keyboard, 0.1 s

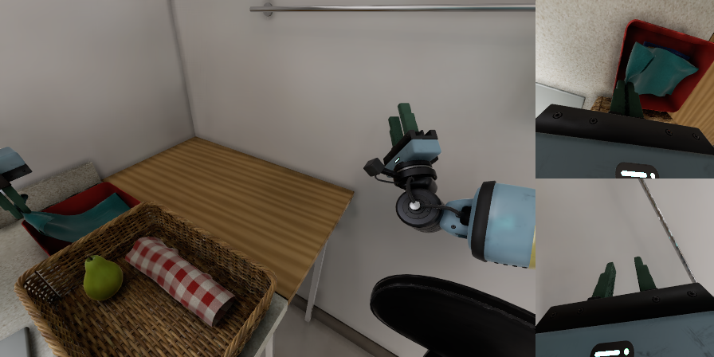R 279 180 490, 2 -53 85, -2 -85 -53, 33. L -519 340 370, 3 100 5, 56 -6 83, 3. Base. Head 10 35. Camera 1394, 0 57 82, 100 0 0

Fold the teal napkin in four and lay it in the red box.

L> r3 x2
